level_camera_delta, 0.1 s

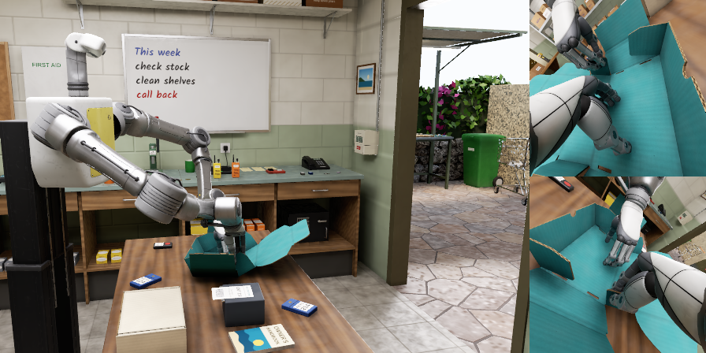R -104 553 1461, 9 99 -3, 8 3 100, 0, tips 17 40 134, 24 53 135, 6 55 134, -11 55 131. L -154 601 1608, 6 100 2, -46 1 89, 82, tips 10 0 134, 26 -99 135, 7 -98 135, -11 -100 132. Base. Camera 619, 0 17 98, 100 0 0

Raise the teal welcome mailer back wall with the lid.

R482513504500508503500t502522491i498490496m500497499r500497499 L500515504501498500485t501494501i498502500m500500500r500500500 B500500500
